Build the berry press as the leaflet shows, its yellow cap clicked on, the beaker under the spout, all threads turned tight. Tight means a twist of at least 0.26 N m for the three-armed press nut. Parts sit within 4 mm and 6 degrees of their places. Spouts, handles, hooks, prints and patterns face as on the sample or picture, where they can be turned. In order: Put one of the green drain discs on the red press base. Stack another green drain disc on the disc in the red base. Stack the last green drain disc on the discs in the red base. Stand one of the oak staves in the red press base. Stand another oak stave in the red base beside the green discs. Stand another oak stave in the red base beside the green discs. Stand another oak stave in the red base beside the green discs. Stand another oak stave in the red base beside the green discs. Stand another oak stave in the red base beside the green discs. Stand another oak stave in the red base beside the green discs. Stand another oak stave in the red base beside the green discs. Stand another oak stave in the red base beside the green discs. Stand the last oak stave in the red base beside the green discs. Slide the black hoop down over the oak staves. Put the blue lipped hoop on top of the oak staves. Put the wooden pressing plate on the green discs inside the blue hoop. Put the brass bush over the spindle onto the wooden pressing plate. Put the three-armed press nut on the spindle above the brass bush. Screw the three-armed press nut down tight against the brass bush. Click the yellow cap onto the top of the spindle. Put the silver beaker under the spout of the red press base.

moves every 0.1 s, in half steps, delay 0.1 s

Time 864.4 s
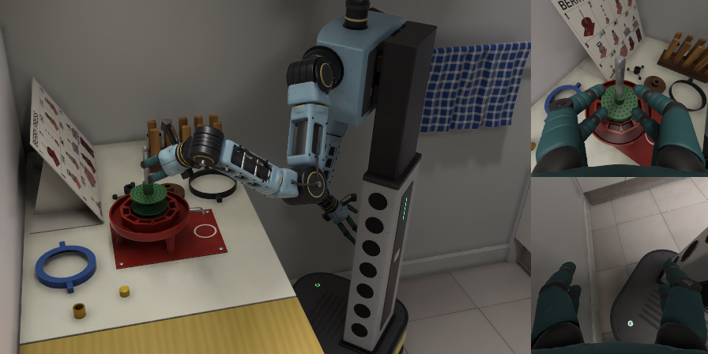C532 R586841715568572516509513401112t519434631i519566631m481566631r481434631e567730725 L438704579442559556569500572036t519526631i519474631m481475631r481526632e525714579

R501434502e492440524 L501434502e499440498
R501438502e498442508 L501438502e500442500
R500440500e498442501 L503440501e500442500
R501444502e501442494 L503442501e501444502
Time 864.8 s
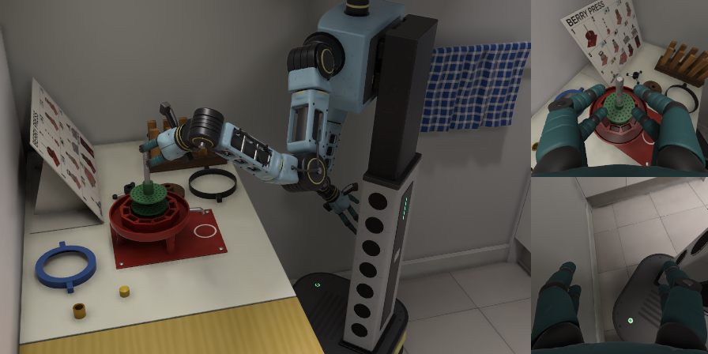C532 R586830715568572516510513401112t519434631i519566631m481566631r481434631e566720731 L438694579442559556569500572036t519526631i519474631m481475631r481526632e525705578

R501444502e501442497 L501442502e501444502
R503442501e500442500 L501440502e500442500
R500444500e502442496 L501442502e501442502
R501442502e501442497 L501440502e503442501
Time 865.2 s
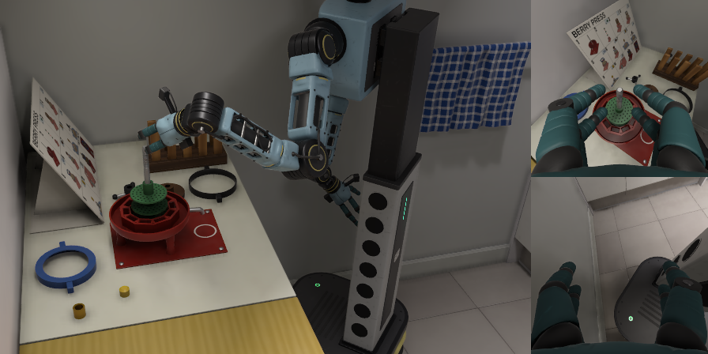C532 R586821715568572516510513401112t519434631i519566631m481566631r481434631e566711730 L438685579442559556569500572036t519526631i519474631m481475631r481526632e525696578

R502442499e501442497 L504442502e503442501
R503442501e500442500 L504440502e501442502
R501444502e501442497 L504442502e501444502
R501442502e500442500 L501440502e500444500
